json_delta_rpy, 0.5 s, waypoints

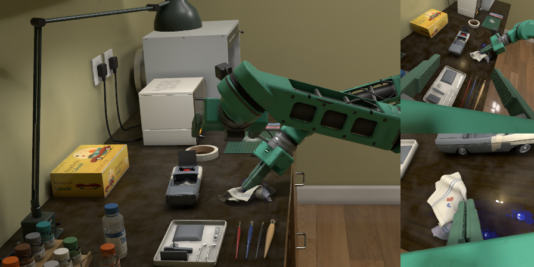R 422 -144 7, 65 31 -70, 42 -91 0, 2. L 422 143 252, 28 -81 -51, -96 -26 -12, 104. Base. Camera 258 1302 606, 17 -94 -29, -98 -16 -7

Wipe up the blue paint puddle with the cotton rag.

{"right": {"position": {"x": 2.6, "y": -17.7, "z": -1.1}, "rotation": {"roll": -0.3, "pitch": 0.3, "yaw": -2.4}, "grip": 0.05}, "left": {"position": {"x": -0.3, "y": 0.2, "z": -0.1}}, "base": {"forward": 0.0, "left": -0.3, "turn_left": 0.0}}
